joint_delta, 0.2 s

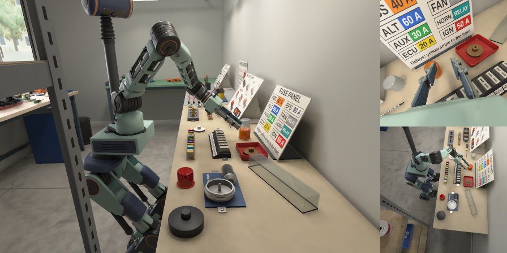R joints 38 45 75 136 -119 70 -54, 538 89 895, 77 -18 -62, -23 -97 0, 46. Torso joints 256. Camera 436 -971 1239, -11 94 -32, 99 11 -3

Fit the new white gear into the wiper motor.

R409503505506550567550500
